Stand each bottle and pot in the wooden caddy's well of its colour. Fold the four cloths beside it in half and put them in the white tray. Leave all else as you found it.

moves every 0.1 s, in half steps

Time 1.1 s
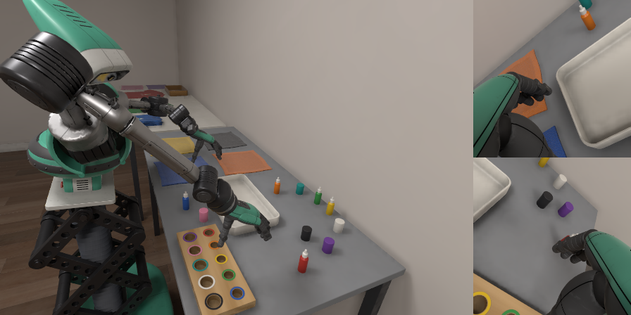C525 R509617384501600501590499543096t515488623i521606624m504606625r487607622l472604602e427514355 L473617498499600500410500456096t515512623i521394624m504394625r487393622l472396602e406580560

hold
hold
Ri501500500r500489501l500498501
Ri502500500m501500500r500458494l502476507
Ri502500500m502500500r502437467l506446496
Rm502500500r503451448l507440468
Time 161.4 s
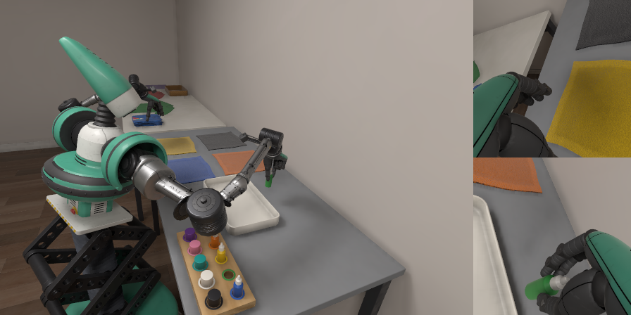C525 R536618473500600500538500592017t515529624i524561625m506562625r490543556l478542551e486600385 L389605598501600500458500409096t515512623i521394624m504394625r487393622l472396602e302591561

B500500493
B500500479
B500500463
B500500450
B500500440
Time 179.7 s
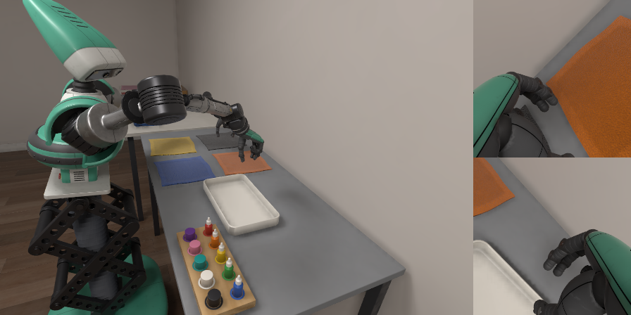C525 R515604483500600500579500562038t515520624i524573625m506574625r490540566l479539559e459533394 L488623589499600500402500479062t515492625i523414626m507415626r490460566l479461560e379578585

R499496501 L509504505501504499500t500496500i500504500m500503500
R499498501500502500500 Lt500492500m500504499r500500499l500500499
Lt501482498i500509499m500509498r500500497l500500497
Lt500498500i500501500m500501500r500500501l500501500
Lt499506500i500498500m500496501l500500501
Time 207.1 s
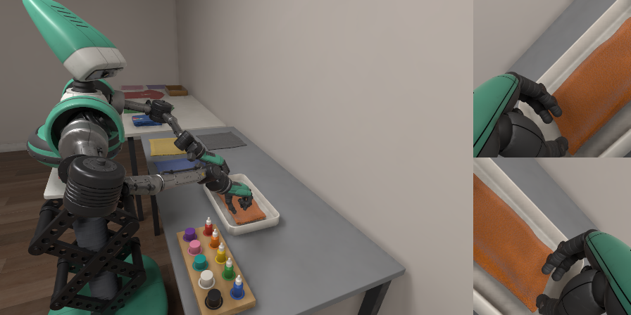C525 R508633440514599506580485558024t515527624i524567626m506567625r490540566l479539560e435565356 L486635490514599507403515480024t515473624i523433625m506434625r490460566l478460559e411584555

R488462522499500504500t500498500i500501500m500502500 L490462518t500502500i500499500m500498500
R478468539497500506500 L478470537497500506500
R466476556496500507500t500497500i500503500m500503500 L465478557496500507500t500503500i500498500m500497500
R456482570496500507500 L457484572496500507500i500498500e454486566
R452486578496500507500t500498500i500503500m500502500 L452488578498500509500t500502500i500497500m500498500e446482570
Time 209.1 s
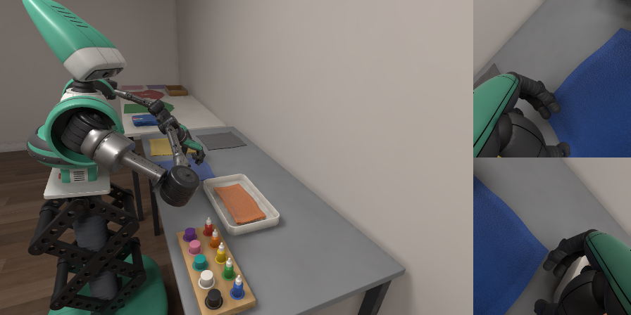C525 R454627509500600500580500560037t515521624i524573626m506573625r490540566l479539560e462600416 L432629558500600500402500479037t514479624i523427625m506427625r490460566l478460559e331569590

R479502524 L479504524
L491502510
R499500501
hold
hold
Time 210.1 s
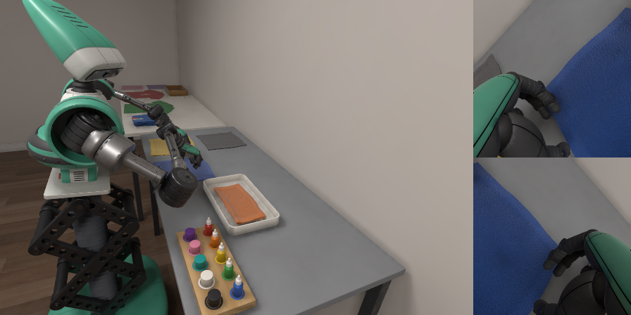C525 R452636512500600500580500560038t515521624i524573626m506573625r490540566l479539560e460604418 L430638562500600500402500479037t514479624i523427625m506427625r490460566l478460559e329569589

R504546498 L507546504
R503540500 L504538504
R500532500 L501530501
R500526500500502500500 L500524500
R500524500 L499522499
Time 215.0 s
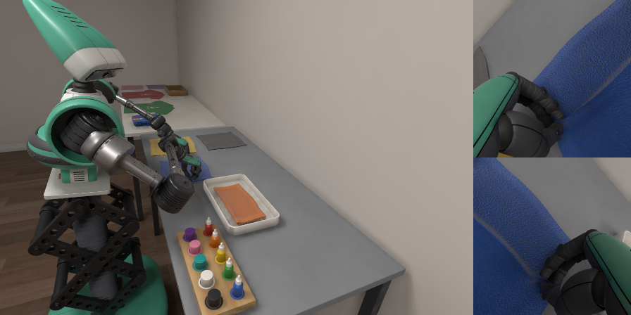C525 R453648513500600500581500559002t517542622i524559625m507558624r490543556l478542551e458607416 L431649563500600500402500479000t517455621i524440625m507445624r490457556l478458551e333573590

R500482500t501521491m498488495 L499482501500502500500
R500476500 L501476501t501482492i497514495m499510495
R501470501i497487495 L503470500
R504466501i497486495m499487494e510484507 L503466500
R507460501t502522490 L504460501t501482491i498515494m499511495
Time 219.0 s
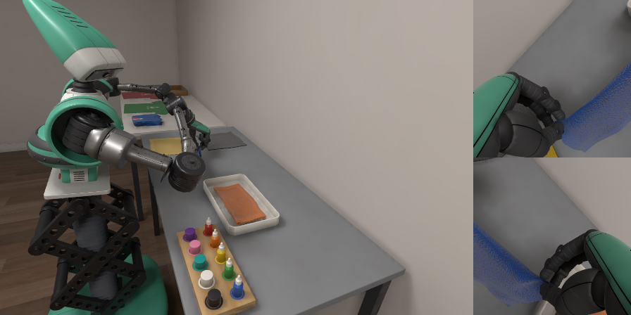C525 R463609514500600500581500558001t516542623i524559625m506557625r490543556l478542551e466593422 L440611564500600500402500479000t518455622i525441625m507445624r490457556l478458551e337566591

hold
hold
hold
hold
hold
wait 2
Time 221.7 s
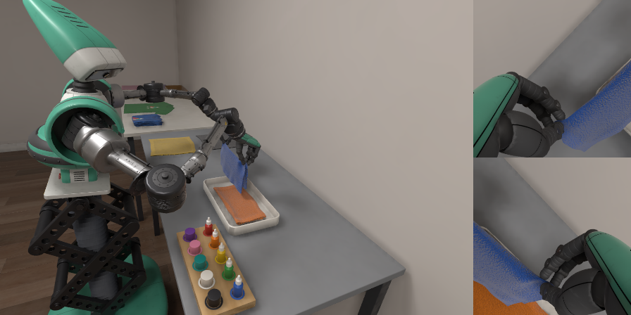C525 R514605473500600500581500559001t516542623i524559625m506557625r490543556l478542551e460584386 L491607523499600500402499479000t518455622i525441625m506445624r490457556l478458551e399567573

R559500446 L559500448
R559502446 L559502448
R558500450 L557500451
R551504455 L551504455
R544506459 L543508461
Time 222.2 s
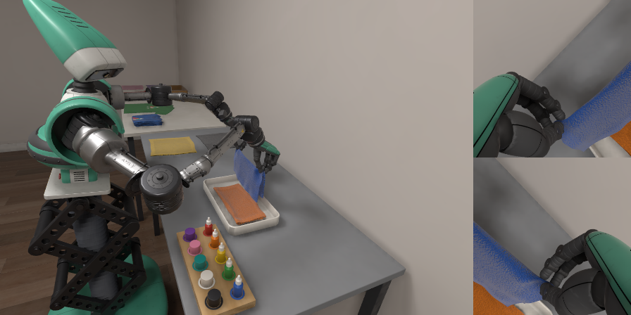C525 R529606460499600500581500559001t516542623i524559625m506557625r490543556l478542551e459583383 L506608510499600500402499479000t518455622i525441625m505446624r490457556l478458551e413566557

R538510464 L538510467
R529512470 L532514473
R524516473 L527518476
R517520481 L519520482
R509524487 L511522488e504504487
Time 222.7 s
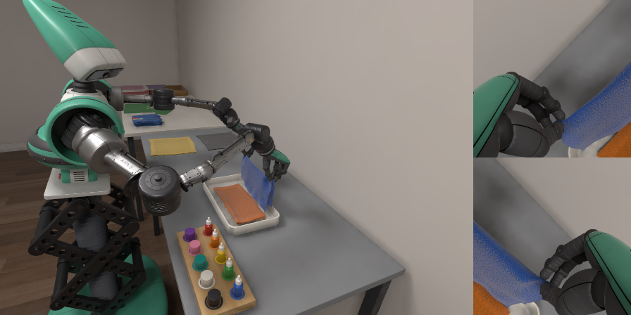C525 R536611454500600501581500559001t516542623i524559625m506557625r490543556l478542551e458583382 L514612504499600500402499479000t518455622i525441625m505446624r490457556l478458551e418568546

R500524492 L501524493500500497500e497504500
R493522493 L491522495
R485520492500500497500 L484522494500500497500
R480520490501500496500 L478522491501500496500
R477520490 L477520490
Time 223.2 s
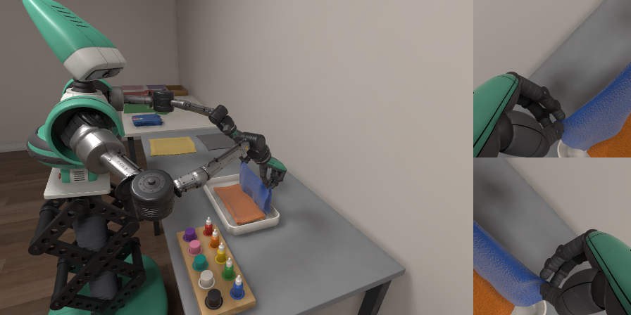C525 R533617451502600501581498559001t516542623i524559625m506557625r490543556l478542551e455584377 L511618502502600501402502479000t518455622i525441625m505446624r490457556l478458551e417570548

R475518489503500497500 L475518491503500497500
R475518489503500497500 L475518489503500497500
R475520489501500496500 L474520490501500496500
R475520489501500496500 L474520490501500496500
R474520487501500496500 L475522489
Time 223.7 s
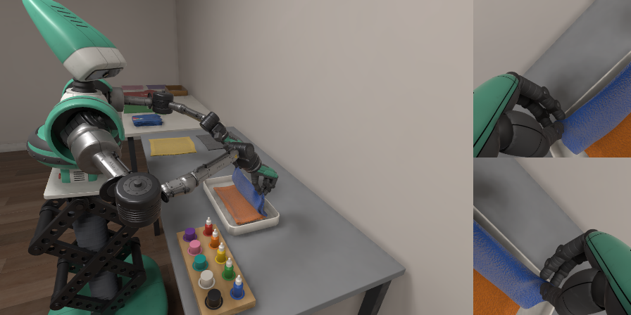C525 R527622448505600502581494558001t516542623i524559625m506557625r490543556l478542551e449582370 L504624499506600502402506479000t518455622i525441625m505446624r490457556l478458551e415573551

R475520486501500496500 L475520489503500497500
R475520489503500497500 L474520490501500496500
R475520489503500497500 L474522490501500496500
R475520489501500496500 L475522489503502497500e496504507
R477520490501500496500 L477520490503500497500
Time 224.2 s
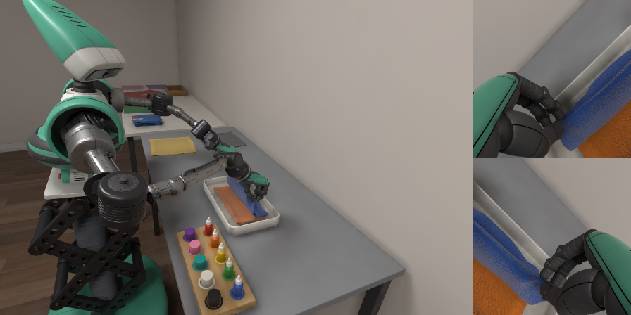C525 R520628445510599504581490558001t516542623i524559625m506557625r490543556l478542551e444578363 L498629495509599504403510480000t518454622i525441625m505446624r490457556l478458551e414576553

R478520488 L478518491501500496500
R480520490501500499500 L478520491
R478520491503500497500m500487493 L478520491501500499500
R480520490 L478520491501500499500
R480518490500500497500i497485494 L480518490503500497500
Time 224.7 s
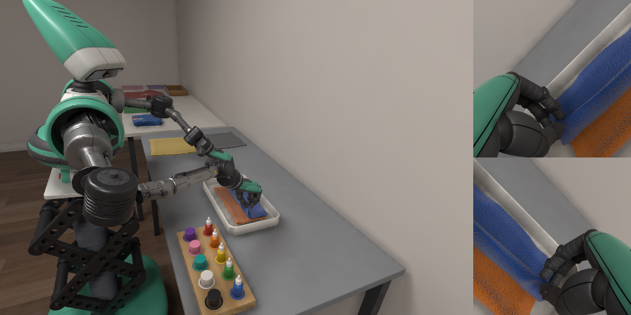C525 R515633443512599506580487558001t517542623i524559625m507557625r490543556l478542551e440574360 L493635493512599505403513480000t518454622i525441625m505446624r490457556l478458551e413579554

R480520490500500497500 L481520491
R480520490503500497500 L478520491500500497500
R480520490503500497500 L478520491500500497500
R480518490 L480518493501500496500
R481516491500500497500 L483518492
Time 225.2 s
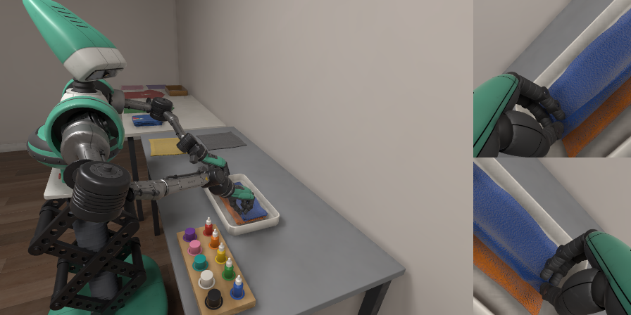C525 R510638440514599507580484558001t517542623i523559625m507557625r490543556l478542551e437569357 L488640491515599507403516480000t518454622i525441625m505446624r490457556l478458551e412582555

R484516494 L484516494501500499500
R490512493501500499500 L488510495e500500500
R493506496 L493506496e500496500
hold
hold
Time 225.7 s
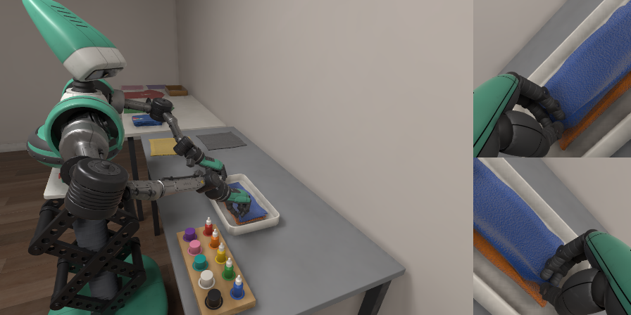C525 R508641439515599507580483558001t517542623i523559625m507557625r490543556l478542551e436567356 L486642489516599507403517480000t518454622i525441625m505446624r490457556l478458551e411583554

L499500501
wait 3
Rt501519491i498487495m498489494r500500501 Lt500484493i496513496m500508496r500500501
Rt500506497i500495498m499497497r500498503l501499503 Lt498498498i497505498m501500499r500501502l501502502
Rt499491501i500504500m499506500r500497508l501498507 Lt497513502i499496499m501490501r500501505l501502505
Rt499485502i500508500m500509501r500498505l500498505 Lt497518503i500493500m501487502r500502505l501502507
Rt499484502i500509500m500509501 Lt497519503i500492500m500488502r500501504l500501506
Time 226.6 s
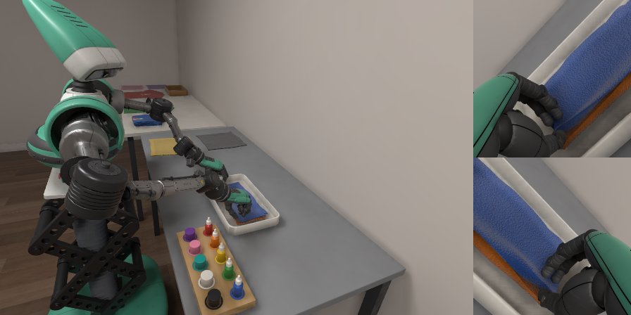C525 R508641439515599507580483558018t515531624i523564625m506564625r490540562l478540557e436567356 L486642490515599507403517480018t515468624i524435625m506436625r490459561l479461557e411583554

Rt499491501i500505500m500505500r500500502l500500502 Lt499510501i500496500m500495500
Rt500498500m500501500 Lt500503500i500499500m500499500r500500502
Rr500500502 Lr500500502
Rt500501500r500500502l501500501 Lt500499500r500500502
Lr500500502
hold
Lr500501501
hold
R500496500 L500496500
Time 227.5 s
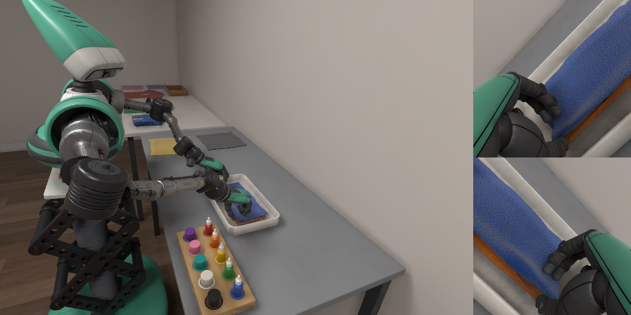C525 R508641439515599507580483558026t515527624i523567625m506567625r490540566l479539559e436567356 L486642490516599507403517480025t515473624i524433625m506433625r490460566l479461559e411583554

R500490500 L500490500
R501480501499500501500 L500480500
R501468501 L500470500499500501500
R500460503499500501500 L503460500
R500456503499500501500 L503456500500500503500
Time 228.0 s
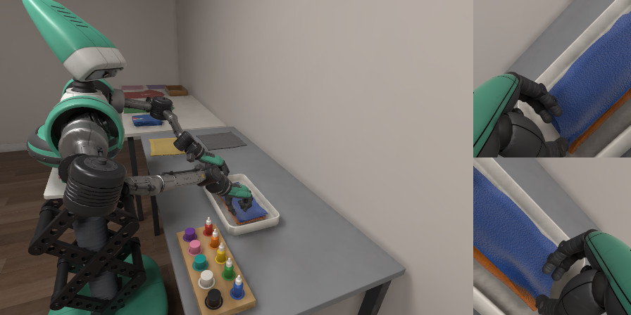C525 R508635440515599507580484558026t515527624i523567625m506567625r490540566l479539559e435565356 L486636489515599506403516480025t515473624i524433625m506433625r490460566l479461559e412581555

R499458507499500504500 L499458504500500503500
R494460513 L493462510e498476514
R485464529499500504500 L487466526499500504500
R473472545497500506500 L477472544497500506500
R464478562496500507500t500497500i500502500m500503500 L466478559496502507500t500503500i500497500m500497500
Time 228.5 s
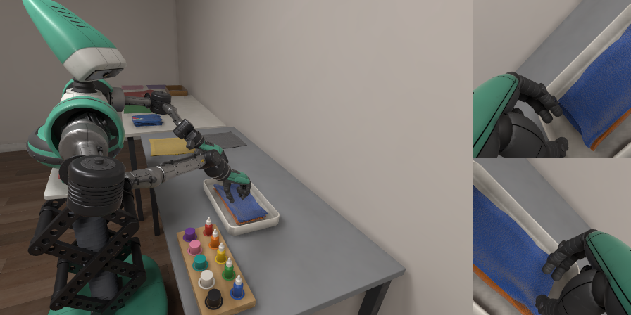C525 R505625445511599505580488558026t515527624i523567625m506567625r490540566l479539559e436566357 L483626495512599505403513480025t515473624i524433625m506433625r490460566l479461559e409575561

R457484572496502507500 L459484570498502509500
R455484578496502507500e542562537 L456484576496500510500i500498500e444484565
R453486579496500507500 L456486579496500510500e437482564
R453484579496500507500t500497500i500503500m500503500 L456486579498502509500t500503500i500497500m500497500e433484560
R450488576498502509500 L455488578498502509500e428488556
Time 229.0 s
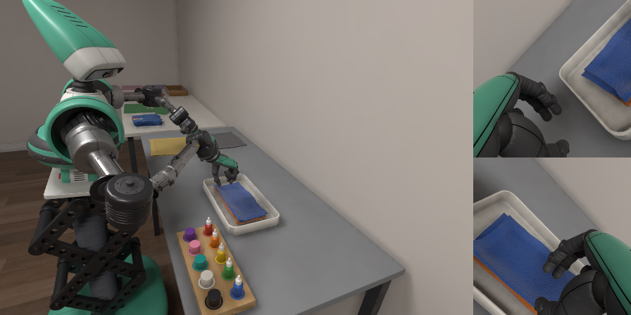C525 R492621465504600502582496558032t515523624i523570625m506570625r490540566l479539559e447582368 L471623514504600502402505481032t515477624i524430625m506429626r490460566l479461559e393572578

R450488576497502506500 L455490578498502509500e425488551
R449490578497502506500 L453492576497502506500e419490546
R446494575 L450494576499502504500e412494542
R445496574499502501500 L449496575e409492536
R443498573500502500500 L449498575499502501500e404490529
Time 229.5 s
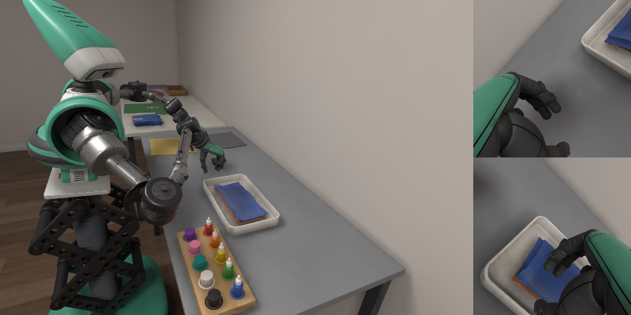C525 R478619485499600500583500556036t515521624i523572625m506573625r490540566l479539559e457595388 L458621534500600500402500483036t514479624i524427625m506427626r490460566l479461559e371570589

R443498573500504500500 L450500576500504500500
R443498573 L450500576
R443500575500502500500 L449500575500502500500
R446500570500502500500 L451498569499504501500
R451498561501502499500 L457500563
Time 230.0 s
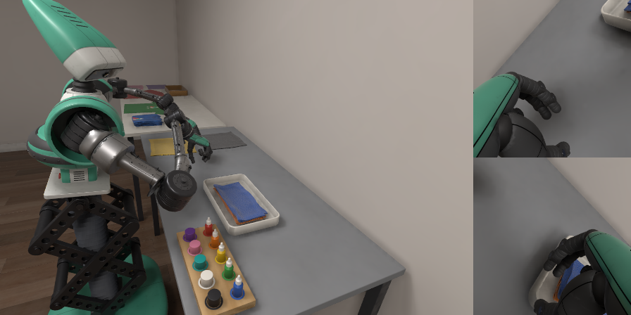C525 R462619504499600500584501554036t515521624i523572625m506573625r490540566l479539559e461602412 L444621554501600500401500486036t514479624i524427625m506427626r490460566l479461559e344568592

R463500547501502499500t500499500i500501500m500501500 L467500549t501501500i500499500m500499500
R475500531500502500500e502500542 L479500532
R488500516 L490498518t500501500
hold
R500498500
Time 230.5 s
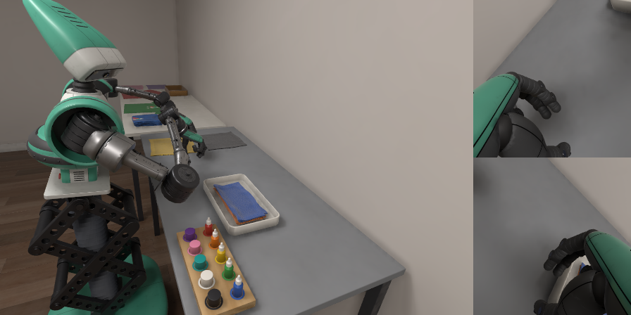C525 R456619511500600500585500553038t515521624i523573625m506573626r490540566l479539559e461603422 L438620562500600500401500486038t515480624i524426625m506426626r490460566l479461559e335567591

hold
hold
R500500500 B500502500
B500507500
B499515500
L497502503500502500500 B499523500
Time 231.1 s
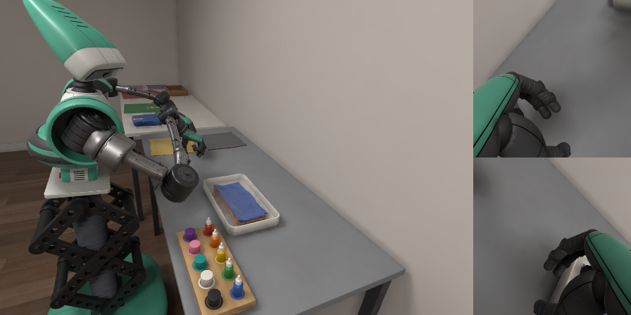C525 R455619513499600501585500553038t515521624i523573625m506573626r490540566l479539559e459603425 L437620564500600500401500486038t515480624i524426625m506426626r490460566l479461559e333567593

B499531500
B499537500
L499500504 B498543500
B498548500
B498552500
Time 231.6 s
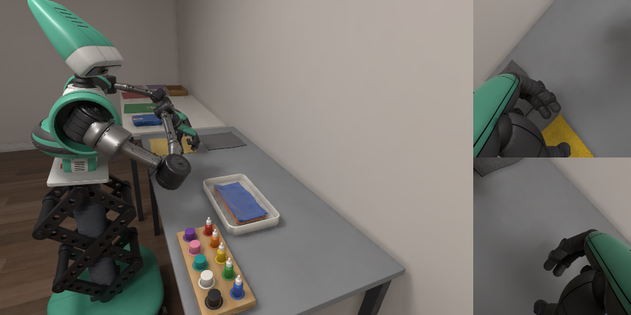C525 R445619532499600500585500553038t515521624i523573625m506573626r490540566l479539559e449603443 L427621582500600500401500487038t515480624i524426625m506426626r490460566l479461559e324567611

B498555500
B498557500
B498557500
B498556500
B498555500
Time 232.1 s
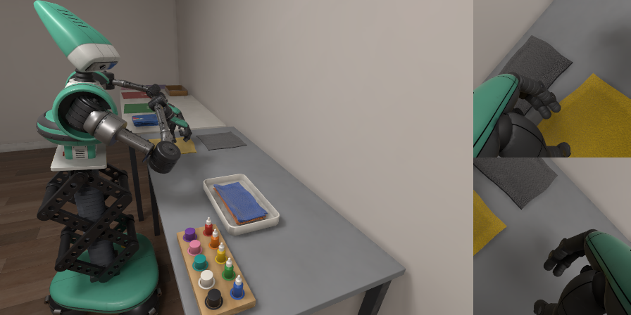C525 R431619559500600500585500553038t515521624i523573625m506573626r490540566l479539559e436603470 L413621609500600500401500487038t515480624i524426625m506426626r490460566l479461559e310567638

B498552500
B499548500
B499542500
B499536500
B499529500
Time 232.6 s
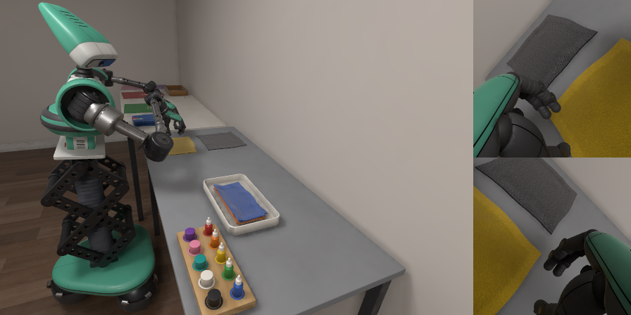C525 R420619580500600500585500553038t515521624i523573625m506573626r490540566l479539559e424603491 L402621631500600500401500487038t515480624i524426625m506426626r490460566l479461559e299567659

B499522500
B499514500
hold
hold
hold
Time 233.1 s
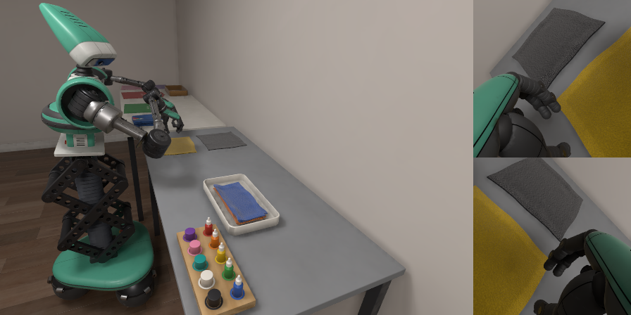C525 R417619586500600500585500553038t515521624i523573625m506573626r490540566l479539559e421603497 L399621636500600500401500487038t515480624i524426625m506426626r490460566l479461559e295567665

hold
hold
hold
hold
hold
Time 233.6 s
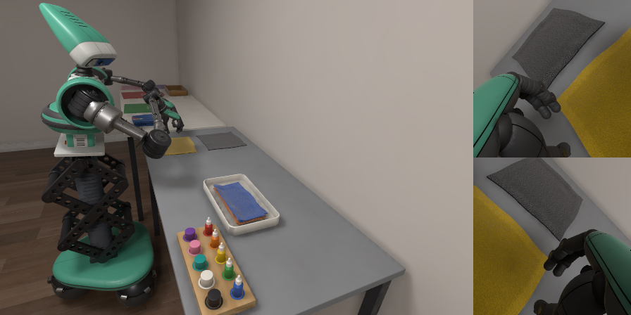C525 R417619586500600500585500553038t515521624i523573625m506573626r490540566l479539559e421603497 L399621636500600500401500487038t515480624i524426625m506426626r490460566l479461559e296567665

R500514497 L501514499
R500530497501500499500 L501530499
R503550497 L503548500
R501562496500500497500 L504562498500500497500
R503568494501502496500 L504570498
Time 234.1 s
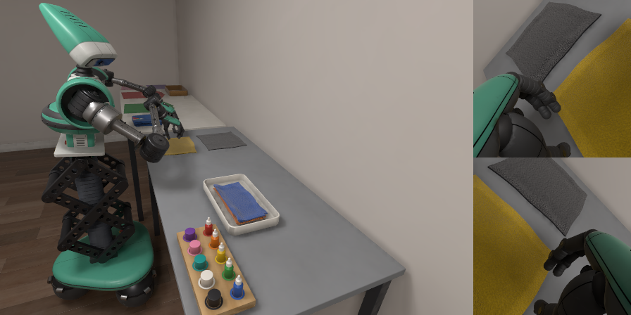C525 R418629585501600500585499553038t515521624i523573625m506574626r490540566l479539559e419606493 L400630636500600500401500487038t515480624i524426625m506426626r490460566l479461559e297569665

R503568494 L504568498
R501562496 L503560500501502499500
R500552497500500497500e492508485 L503550500
R500538497 L500538500501500499500
R500528500 L500530500
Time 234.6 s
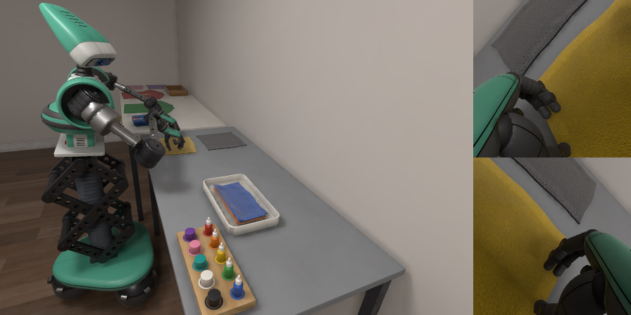C525 R418644584503600501585497552038t515521624i523573625m506574626r490540566l479539559e416610488 L400645636501600501401501488038t515480624i524426625m506426626r490460566l479461559e300573665

R499524499 L500524500
R500518500 L500518500
R500512500 L500512500
R500508500 L500508500
hold
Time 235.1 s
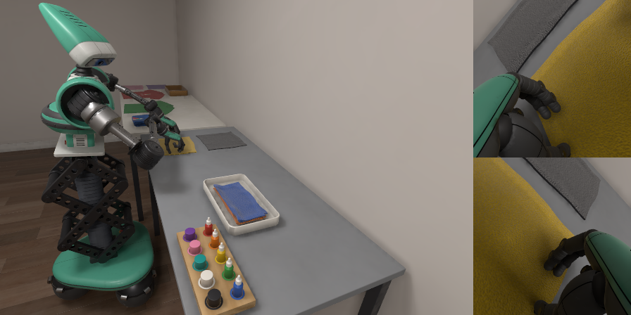C525 R418648584503600501585497552038t515520624i523573625m506573625r490540566l479539559e415611488 L400649636502600501401502488039t515480624i524427625m506427625r490460566l479461559e301574665

hold
Rt500503500m500498500 Lt501496500i500502500m500502500
R500506500t501511498i500496499m500495498r500500499l500500499 Lt501488498i499506499m500506498r500499498l500499499
Rt502518496i500492499m500491498r500500497l500500497 Lt502480495i499509498m500509497r500500497l501500497
Rt502521495i499491498m500491497 Lt502479495i499509498m500510497r500500497l501499497
Rt503524493i499489498m499490497r500500497 Lt502480494i499509498m500509498r500500497
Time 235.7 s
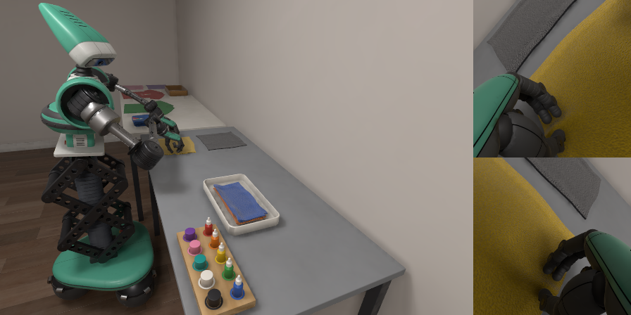C525 R418648584503600501585497552014t516537621i523566624m506565623r490540563l479540557e415611487 L400650636502600501401502488012t516462620i523435624m506436622r490460563l479460556e301574665

Rt501513496r500500497l501501498 L500502500t501491498r500500497l500500498
Rt500502501i500496500m500497501l501501498 Lt499500501i500504500m500502501r500500497l500500498
Rt499496502r500500498l500500498 Lt499505502
Rt499493503i500500501m500501502r500500501l501500500 Lt499507503i500501501m500498502r500499500l501500500
Rt498488504i501502501m500504502r500500502l501499502 Lt499511504i500498501m500496502r500500502l500500503
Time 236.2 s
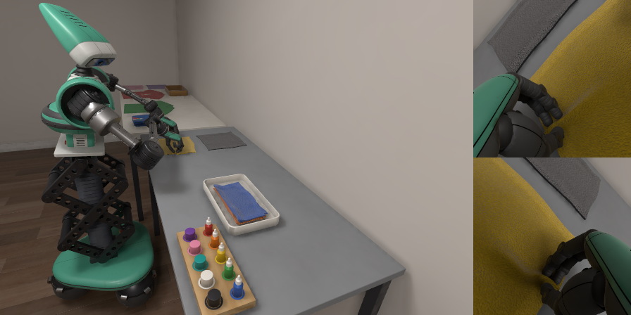C525 R418648584503600501585496552008t516540621i523563624m506561624r490540561l479540555e415611487 L401650636502600501401502488009t516462621i523437625m506438624r490460560l479460555e301574665

Rt499486504i501504501m500506502l500499504 Lt499513504i501496501m500494502r500499504l500501504
Rt499487503i501504501m500507502r500500502l500499504 Lt499511503r500499504l500501504
Rt499488502i501505501r500500502l500500503 Lt499511502i501496501m500494502
Rt499488502m501505501r500500502 Lt499511501r500500502
Rt499488502i500504501m501505501r500500502 Lt499511501i500496500m500495501l500500501
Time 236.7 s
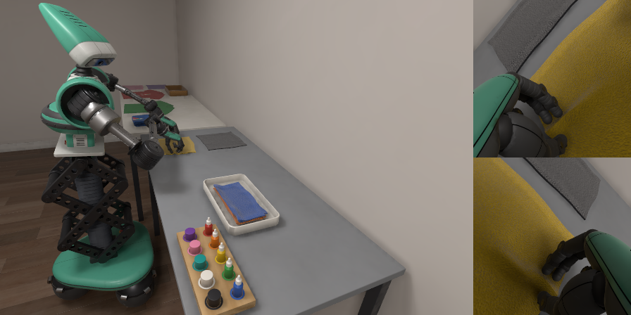C525 R418648584503600501585496552021t515530624i524566625m506567625r490540564l479539559e415611487 L400649636502600501401502488022t515471624i524434625m506434625r490459565l479461559e301574665

Rt500494502i500502501m500502501r500500502 Lt499508501i500498500m500497501r500501501
Rt500497500i500501500 Lt500504501m500498501
Rt500504499i500498499m500497499r500501500l500500499 Lt501494499i500504499m500503499r500500499l500500499
Rt501509498i500495499m500495499r500500497l500500497 Lt501486497i499508499m500507498r500500497l501500497
Rt501513497i499493499m500493498 Lt502478493i499511497m500511496
Rt502521493i499490497m499490496r500500497l501500497 Lt503475491i499511497m499511496r500500497l501499497
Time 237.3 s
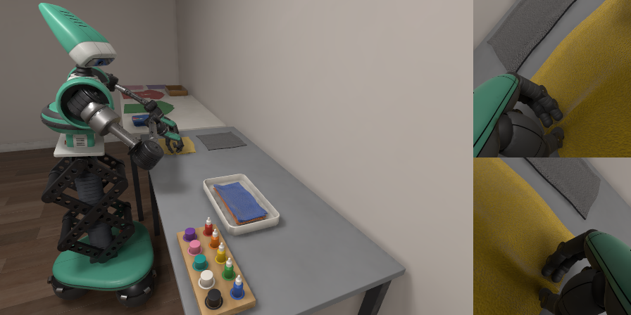C525 R418648584503600501585497552010t515538622i523563625m506563624r490540563l479539557e415611487 L400650636501600501401502488002t516458620i523440624m506442622r490460563l479461557e301574665

Rt503521492i498489497m499490496r500500497l501501498 Lt502485494i499509497r500500497l501500497
Rt501511496i499492498m500494498l501501498 Lt501492497i499507498m500504499l500500498
Rt502512495i499491497m500493498r500500497l500500498 Lt501490496i499508498m500505499r500500497l500500498
Ri499491497l500500498 Lt501491497l500500498
Rt502515494i498489497m500491497r500501497l500500498 Lt501486494i498511497m500508497r499499497l500499498
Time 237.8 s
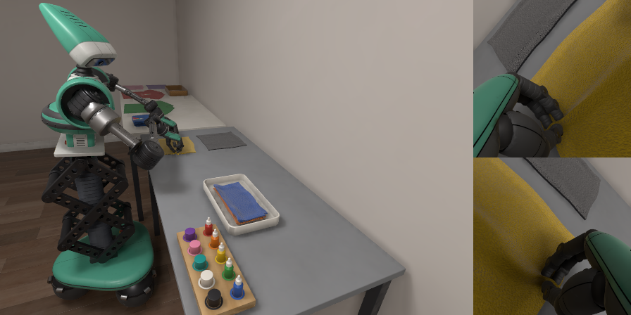C525 R419648584503600501585496552001t516544621i523560624m506560623r490540559l479540553e415611487 L401650636502600501401502488000t516457621i524441624m506443623r491460559l479461553e301574665

Rl500501498 Ll500499498
Rt502516493i498488496m499490496 Lt502484493i498512496m500509497
Rt502517492i499487496m499489496r499501499l500501499 Lr500499499l500499499
Rt502518492l500501499 Lt502483492i498512496m499509496
Rr500501499 Lt502482492i498513496m499510496r500499499l500499499
Ri498487495m499489495r500501499 Lr500499499
Rt502519491m499488495
Ri497486495r500501499 Lt502481491i498513495m499510495
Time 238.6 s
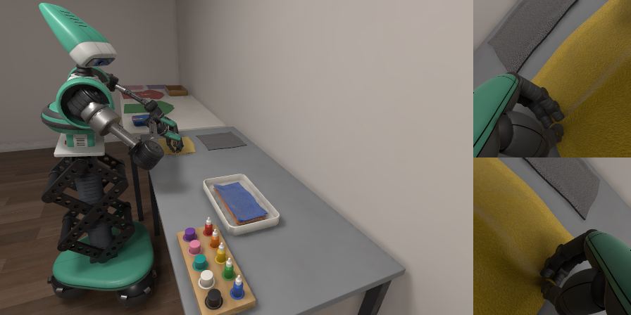C525 R419648584504600501585496552000t516544622i524559625m505558624r490542556l478542551e415611487 L401650636502600501401502488000t517457621i524442625m506444624r490457556l478459551e301574665

Lm499511495
hold
Rt502520491
Li497514495
hold
Lt501480491
R499500499i498485494m500488494 L497500500
R500494497 L497494500
R500488497500500503500 L499488499m500510495
